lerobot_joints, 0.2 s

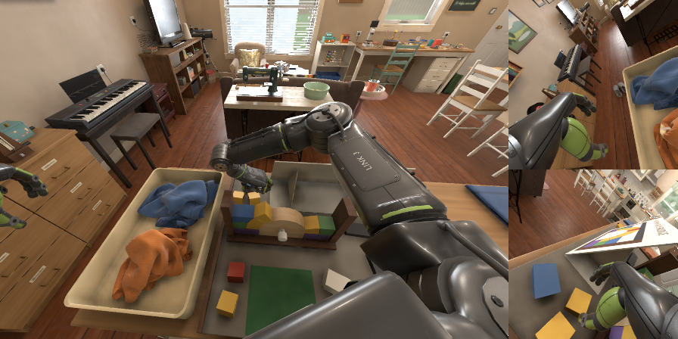R joints 94 17 -119 84 87 -99 163, 483 -173 860, -1 0 -100, -13 -99 0, 62, tips 15 8 124, 24 85 126, 6 85 125, -10 40 66, -21 39 59. L joints -23 107 36 123 79 -67 47, 438 345 1084, 3 8 -100, -100 -2 -3, 61, tips 15 -9 124, 24 -85 125, 6 -85 125, -10 -40 66, -21 -39 60. Torso joints 407. Base. Head -20 45. Camera 99 -26 1385, 66 -24 -71, -34 -94 0
{"right_j1.pos": 94.3, "right_j2.pos": 17.1, "right_j3.pos": -118.6, "right_j4.pos": 83.7, "right_j5.pos": 87.0, "right_j6.pos": -99.0, "right_j7.pos": 162.9, "right_grip.pos": 65, "right_thumb_x.pos": 15.2, "right_thumb_y.pos": 8.4, "right_thumb_z.pos": 124.3, "right_index_x.pos": 23.7, "right_index_y.pos": 85.2, "right_index_z.pos": 125.6, "right_middle_x.pos": 6.5, "right_middle_y.pos": 85.5, "right_middle_z.pos": 125.3, "right_ring_x.pos": -9.9, "right_ring_y.pos": 40.0, "right_ring_z.pos": 65.8, "right_little_x.pos": -21.1, "right_little_y.pos": 39.0, "right_little_z.pos": 59.5, "left_j1.pos": -22.6, "left_j2.pos": 106.5, "left_j3.pos": 36.5, "left_j4.pos": 122.8, "left_j5.pos": 79.0, "left_j6.pos": -67.4, "left_j7.pos": 46.8, "left_grip.pos": 64, "left_thumb_x.pos": 15.2, "left_thumb_y.pos": -8.7, "left_thumb_z.pos": 124.4, "left_index_x.pos": 23.5, "left_index_y.pos": -84.8, "left_index_z.pos": 125.4, "left_middle_x.pos": 6.1, "left_middle_y.pos": -85.2, "left_middle_z.pos": 125.1, "left_ring_x.pos": -9.7, "left_ring_y.pos": -40.0, "left_ring_z.pos": 66.0, "left_little_x.pos": -21.4, "left_little_y.pos": -38.9, "left_little_z.pos": 59.6, "t1.pos": 407.5, "forward.pos": 0.0, "left.pos": 0.0, "turn_left.pos": 0.0, "pan.pos": -20.0, "tilt.pos": 45.0}

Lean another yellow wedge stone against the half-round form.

{"right_j1.pos": 93.9, "right_j2.pos": 17.0, "right_j3.pos": -118.7, "right_j4.pos": 83.3, "right_j5.pos": 86.9, "right_j6.pos": -98.9, "right_j7.pos": 164.0, "right_grip.pos": 65, "right_thumb_x.pos": 15.3, "right_thumb_y.pos": 8.3, "right_thumb_z.pos": 124.2, "right_index_x.pos": 23.7, "right_index_y.pos": 85.1, "right_index_z.pos": 125.6, "right_middle_x.pos": 6.5, "right_middle_y.pos": 85.8, "right_middle_z.pos": 125.2, "right_ring_x.pos": -10.0, "right_ring_y.pos": 40.0, "right_ring_z.pos": 65.5, "right_little_x.pos": -20.8, "right_little_y.pos": 39.0, "right_little_z.pos": 59.6, "left_j1.pos": -22.6, "left_j2.pos": 106.5, "left_j3.pos": 36.5, "left_j4.pos": 122.8, "left_j5.pos": 79.0, "left_j6.pos": -67.4, "left_j7.pos": 46.8, "left_grip.pos": 64, "left_thumb_x.pos": 15.3, "left_thumb_y.pos": -8.5, "left_thumb_z.pos": 124.4, "left_index_x.pos": 23.5, "left_index_y.pos": -85.0, "left_index_z.pos": 125.4, "left_middle_x.pos": 6.1, "left_middle_y.pos": -84.8, "left_middle_z.pos": 125.3, "left_ring_x.pos": -9.7, "left_ring_y.pos": -40.1, "left_ring_z.pos": 66.2, "left_little_x.pos": -21.2, "left_little_y.pos": -38.9, "left_little_z.pos": 59.8, "t1.pos": 407.5, "forward.pos": 0.2, "left.pos": 0.0, "turn_left.pos": 0.0, "pan.pos": -19.9, "tilt.pos": 45.0}
